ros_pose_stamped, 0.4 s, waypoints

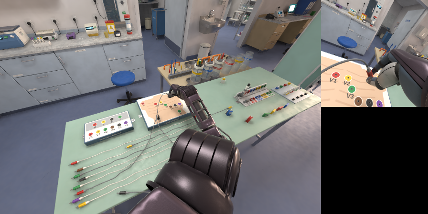R 349 -563 987, 38 -5 -92, 60 -75 29, 1, tips 13 29 104, 13 48 106, 6 37 53, -8 36 47, -18 35 42. Base. Head -56 48. Camera 93 -70 1482, 37 -56 -74, -83 -55 0
pose: {position: {x: 0.3490, y: -0.5628, z: 0.9866}, orientation: {x: 0.919, y: 0.342, z: 0.172, w: 0.091}}
gripper: {position: 0.0014}
thumb: {thumb_x: 0.0130, thumb_y: 0.0287, thumb_z: 0.1042}
index: {index_x: 0.0133, index_y: 0.0479, index_z: 0.1058}
middle: {middle_x: 0.0057, middle_y: 0.0375, middle_z: 0.0526}
ring: {ring_x: -0.0085, ring_y: 0.0364, ring_z: 0.0473}
little: {little_x: -0.0184, little_y: 0.0349, little_z: 0.0424}
base: {forward: 0.0000, left: 0.0000, turn_left: 0.000}
head: {pan: -0.986, tilt: 0.830}

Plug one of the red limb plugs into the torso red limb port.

pose: {position: {x: 0.4376, y: -0.5292, z: 0.9858}, orientation: {x: 0.911, y: 0.302, z: 0.282, w: 0.001}}
gripper: {position: 0.0000}
thumb: {thumb_x: 0.0164, thumb_y: 0.0513, thumb_z: 0.0949}
index: {index_x: 0.0179, index_y: 0.0258, index_z: 0.0957}
middle: {middle_x: 0.0056, middle_y: 0.0374, middle_z: 0.0532}
ring: {ring_x: -0.0086, ring_y: 0.0365, ring_z: 0.0472}
little: {little_x: -0.0182, little_y: 0.0349, little_z: 0.0423}
base: {forward: -0.0002, left: -0.0001, turn_left: 0.000}
